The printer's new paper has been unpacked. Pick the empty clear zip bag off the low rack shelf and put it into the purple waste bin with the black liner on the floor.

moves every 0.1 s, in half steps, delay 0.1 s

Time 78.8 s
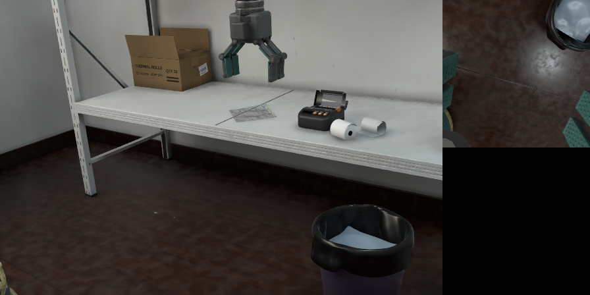C520 R514562536499600499579500439112e422441490

hold
R498502512500502498500
R496506528502506498500
R494512550502510496500
R493514568504514494497
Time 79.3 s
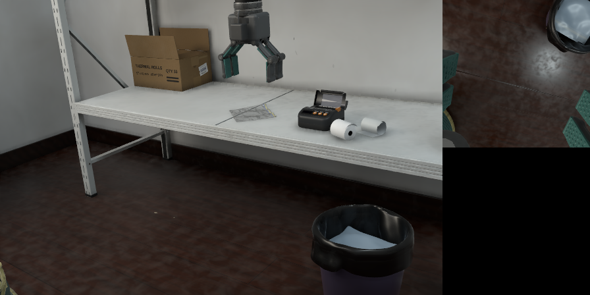C520 R513563541500600500577500436112e422442492

R491520588504516492500
R489522598506518492500
R489526606506520492500
R489524606506520490497
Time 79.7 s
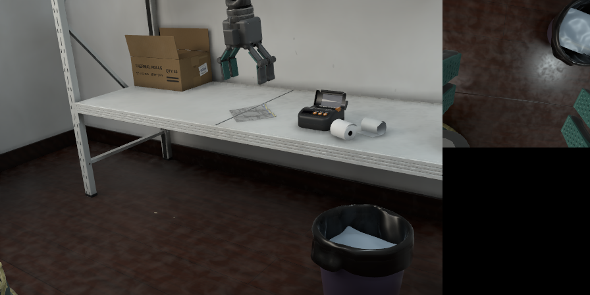C520 R511568563507600503567498425109e418447510

R489526608506520490500
R489524606508520490500
R489526606508520490500
R487524606506520490497
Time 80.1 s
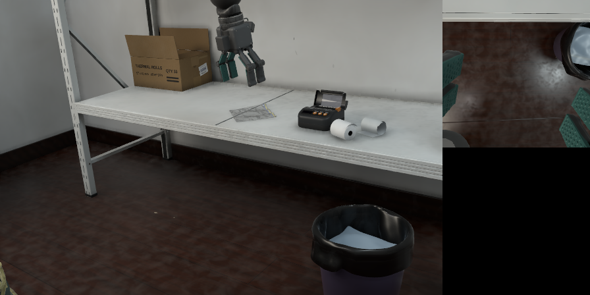C520 R509574583513599505556497417106e414453522

R487526608506522490500
R489528606506522490500
R491530606506520490500
R489532604508520490497
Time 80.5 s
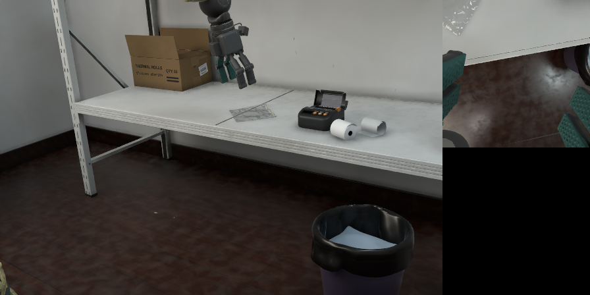C520 R506580606521598506541496409103e407464540

R489532602508520490500
R491534602506520490500
R491538602506520490500e483578560
R489540602506520490500e502572544
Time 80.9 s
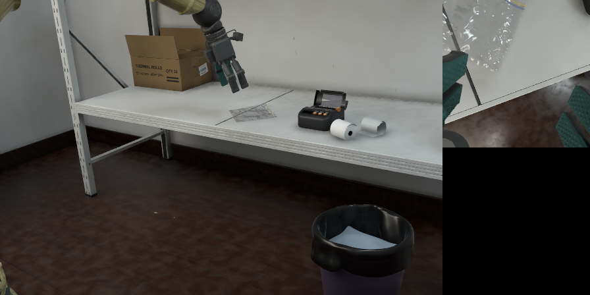C520 R504587628529596506527498404100e402479555

R491536594506516492500e514566532
R493534582
R495530566502502498500
R496522550
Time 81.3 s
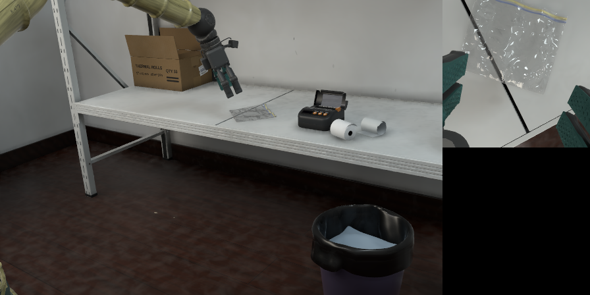C520 R501596649533594505517499401100e404498565

R498512530
R500504512
hold
hold
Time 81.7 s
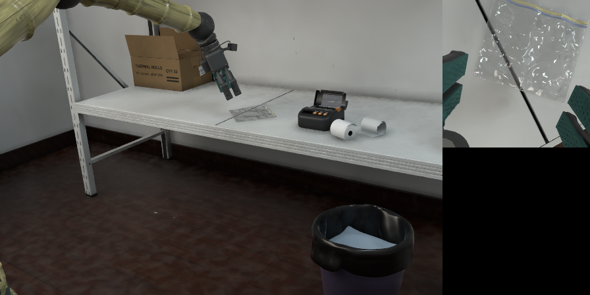C520 R501598653533594506517500401100e405503566

R502500500500500500482
R518504500
R538508500500500500460
R558514499502500500465
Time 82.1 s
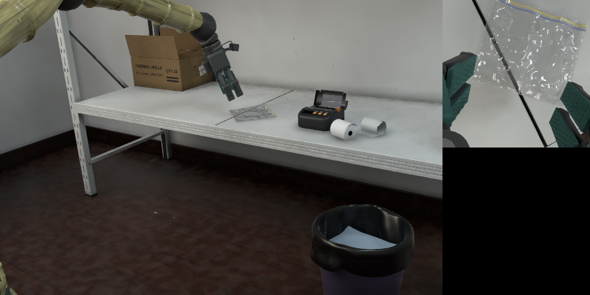C520 R503599653533594505517500402076e406504566

R568520501502500498482
R568530501
R558540499
R538542500
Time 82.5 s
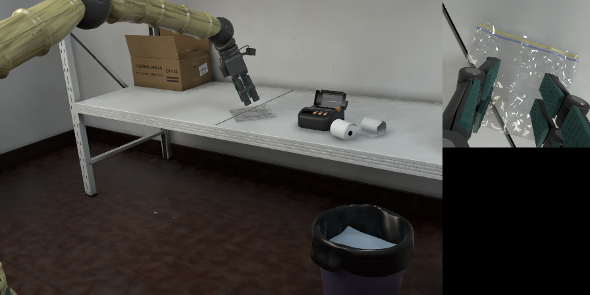C520 R517604653534594506517500401045e418515564

R518536502
R504520502
R500506500
hold
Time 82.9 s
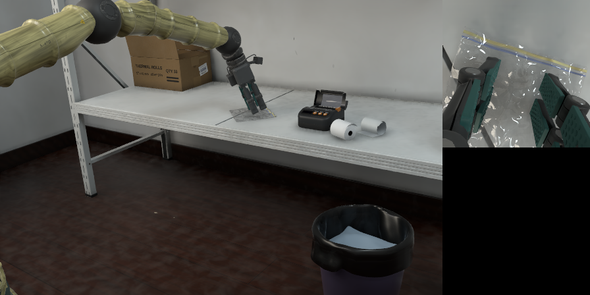C520 R521611653534594506517500401045e423525564

hold
hold
R500504500
R500508500
R500512500
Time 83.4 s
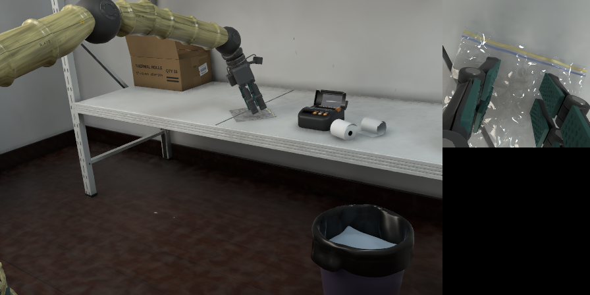C520 R521611653534594506517500401045e423525564

R500510500
R500510500
R500500500
hold
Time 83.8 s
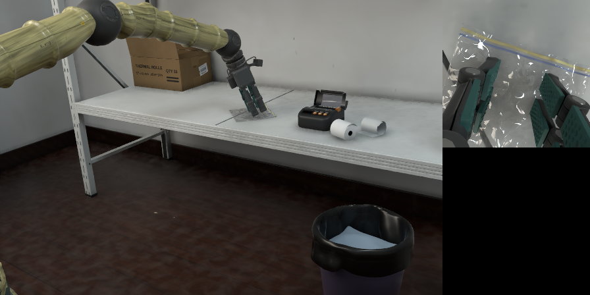C520 R521612653534594506517500402045e423526564

hold
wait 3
R500502500
R500504500500500500490
R500506500500500500490
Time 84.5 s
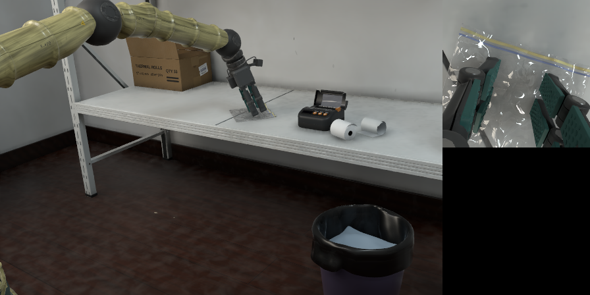C520 R521612653534594506517500402045e423526564

R500506500500500500490
R500506500500500500490
R500506500500500500490
R500506500502500500490
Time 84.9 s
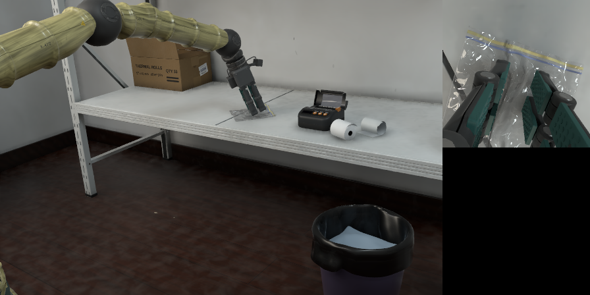C520 R521612653534594506517500402025e423526564

R500506500502500500490
R500506500500500500493
R500504500500500500495
hold
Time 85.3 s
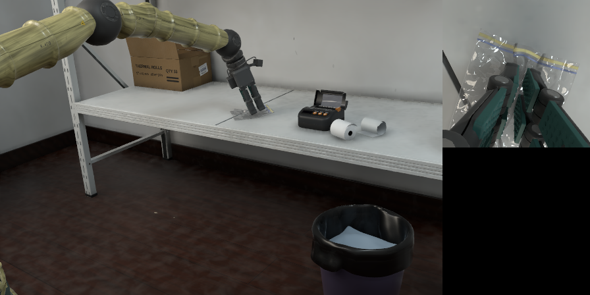C520 R521613653534594506517500402005e423526564

R500504500500500500495
hold
hold
hold
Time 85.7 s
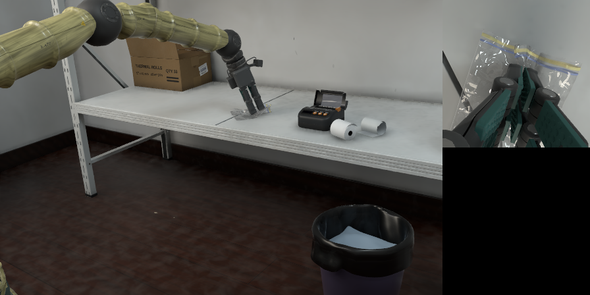C520 R521613653534594506517500402002e423526564

R500500500
R498488498
R496470496
R490442490
R484426482
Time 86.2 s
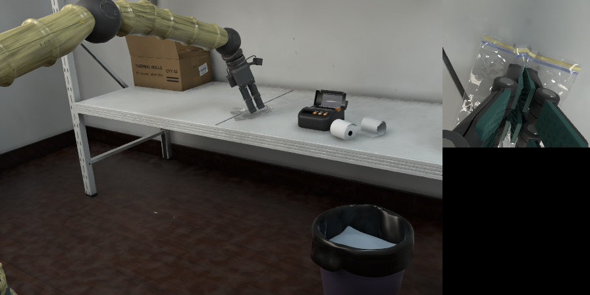C520 R521610653534594506517500402002e422523564

R476420470
R474428464
R482454476
hold
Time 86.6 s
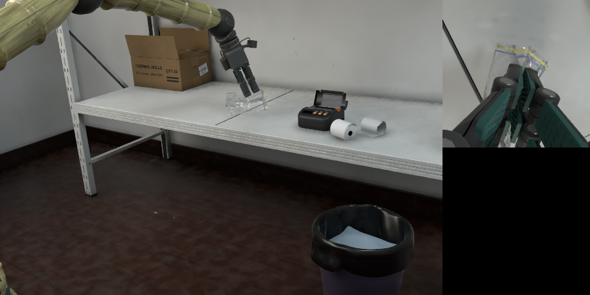C520 R516593647534594507518501402002e414502561

hold
hold
hold
hold
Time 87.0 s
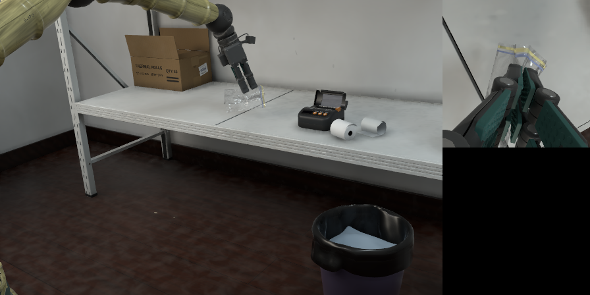C520 R515592646534594506517500402002e414502561

R506500482500498500500
R512498462500494500500
R517494442500490500500
R523496428500488500500
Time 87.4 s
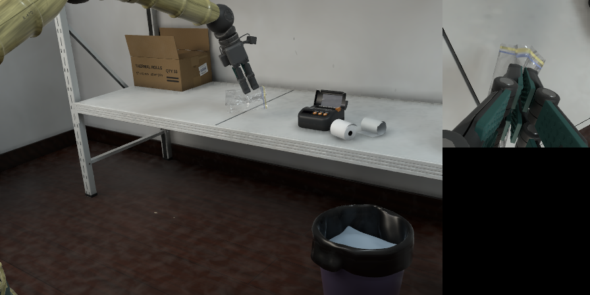C520 R517592642534594507519500402002e415499560

R529496410500486500500
R531494400500484500500
R533492396500482500500
R533494396498482502500
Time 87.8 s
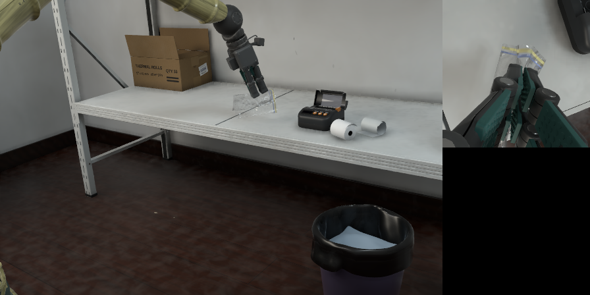C520 R523591624534594511530500405002e418485550

R535496396498484502500
R533496396500484500500
R533494396500482500500
R533494396498482500500
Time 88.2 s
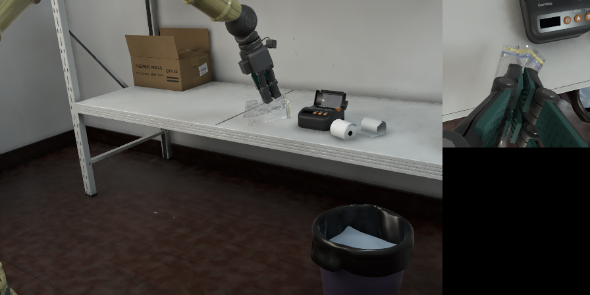C520 R530590602532594515542500409002e427473534

R535496396498482500500
R535498396500484500500
R537500396500484500500
R537504398500482500500
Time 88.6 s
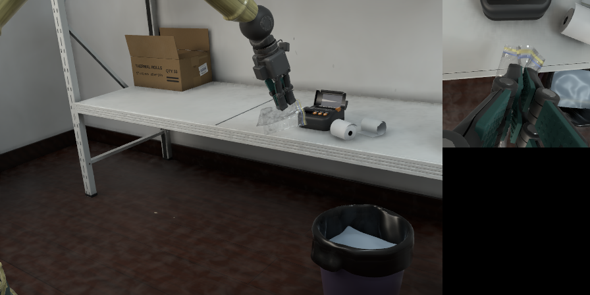C520 R539590577529594519555500416002e441465509

R539512400498482500500
R543518402498482500500
R545528406498484500500
R549538410500484500500
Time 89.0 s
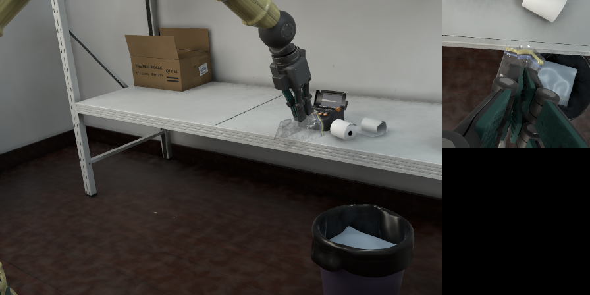C520 R546592558527594522565500424002e449465493

R553552422500482500500
R555564432500482500500
R556576448500484500500
R554582460500486498500
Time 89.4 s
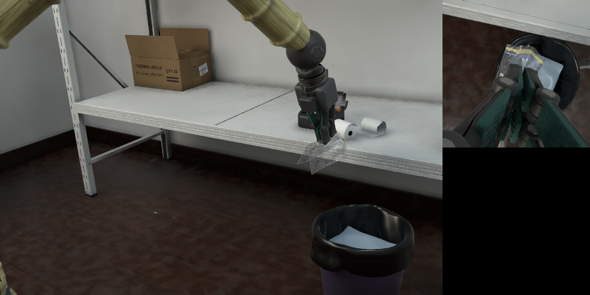C520 R559605539522594526575500434002e466479474

R552590468500492498500
R550592476
R544596490
R536600502
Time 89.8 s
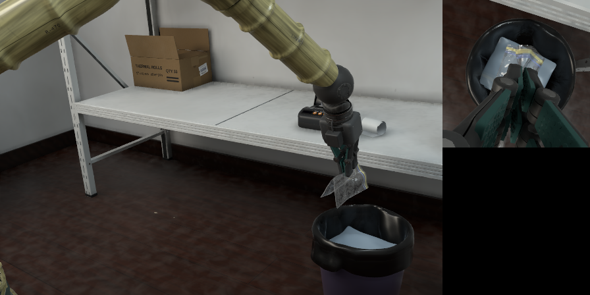C520 R569622533521594527578500438002e474493471

R526602512
R516602518
R508594514
R502584508
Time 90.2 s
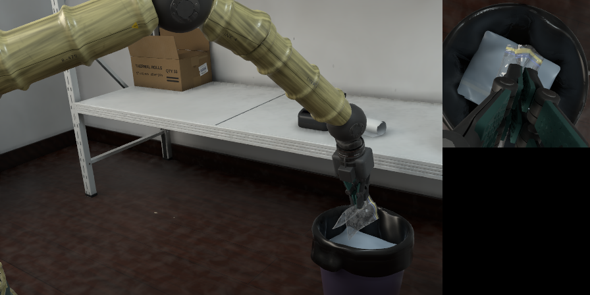C520 R576647535521594527578500438002e482517476

R498570504
R498556504
R500542504
R498534502
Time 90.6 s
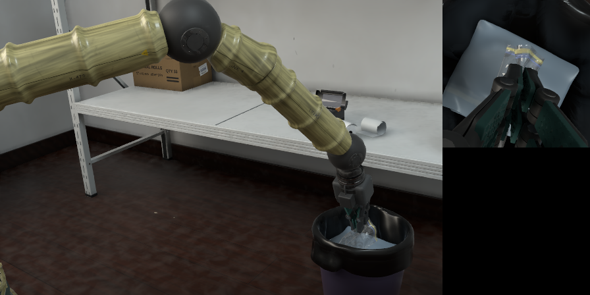C520 R576660535522594527578500438002e484526477

R498518500
hold
hold
hold
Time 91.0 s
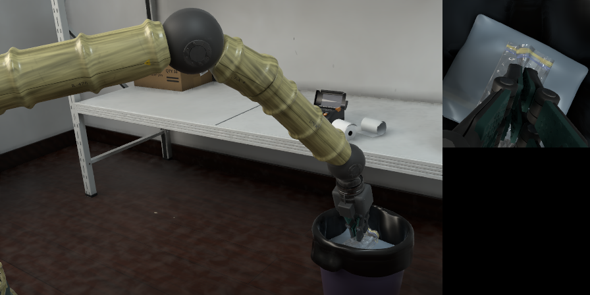C520 R576665535522594527578500438002e484530478

hold
R500498502
hold
R500498500500500500540
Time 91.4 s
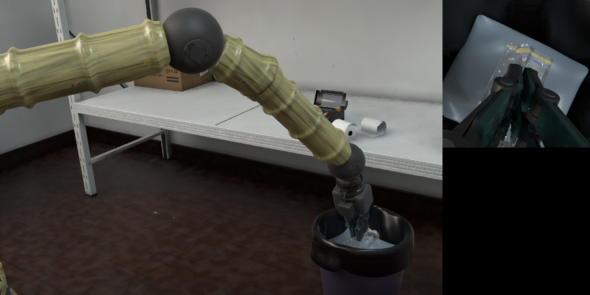C520 R576665536522594527578500438002e484530478

R500496500500500500540
R500496500500500500540
R498496500500500500540
hold
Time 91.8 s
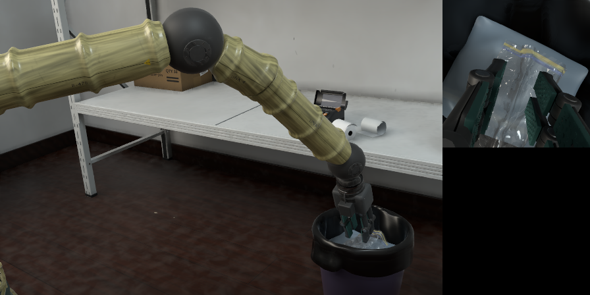C520 R576665536522594527578500438049e484529478

R500498500
hold
R500496500
R498484498
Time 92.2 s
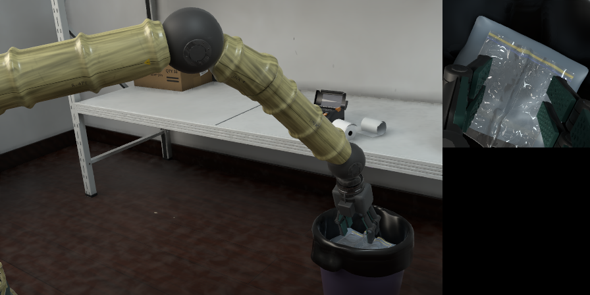C520 R576665535521594527578500438061e484529478

R496470496
R494452494
R490434490
R484420480500500500510
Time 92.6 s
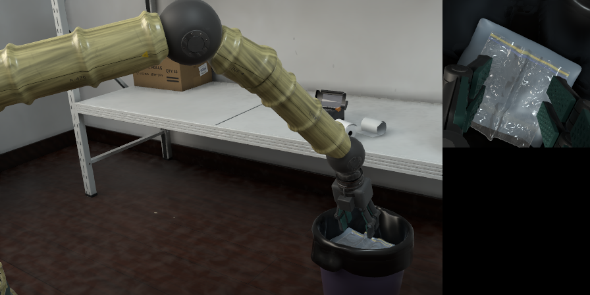C520 R575659535522594527578500438061e483524477

R474412468
R464412456498500500518
R456416446
R456426444500500502510
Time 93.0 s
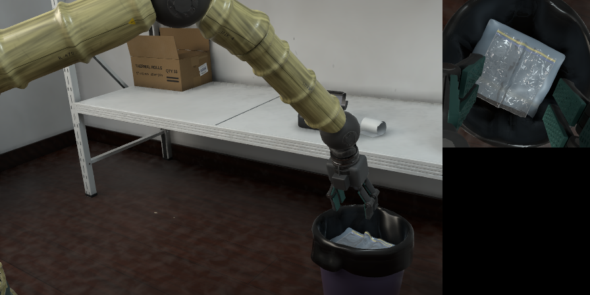C520 R570641528522594527578500437081e480505469

R460440448
R468452460498500502504
R476464470
R484476480
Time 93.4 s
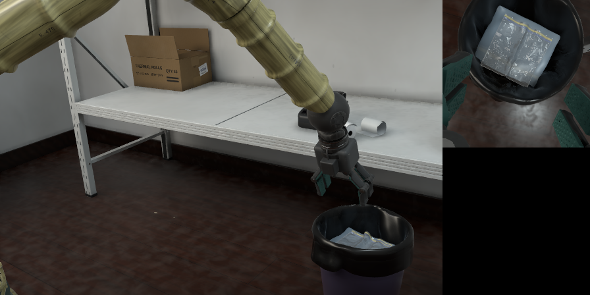C520 R562628518522594527578500437096e474490459

R492490490
hold
hold
hold
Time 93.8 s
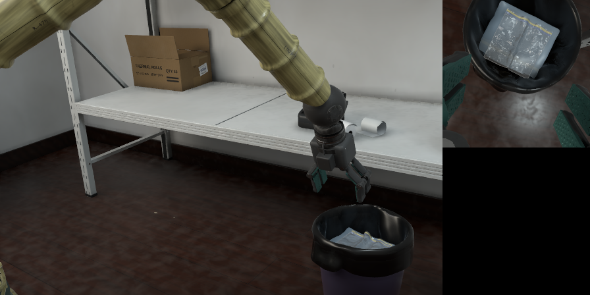C520 R560625515521594527578500437095e472486457

hold
hold
R500496502
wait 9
R498498502
hold
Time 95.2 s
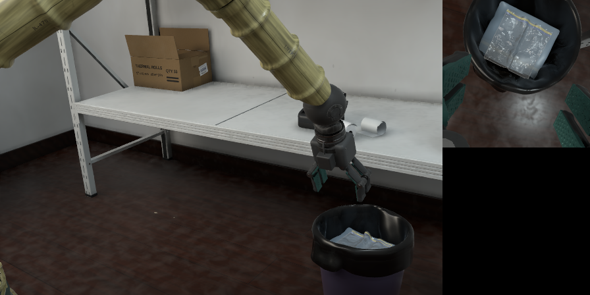C520 R560625515521594527578500437095e472486457

hold
hold
hold
hold
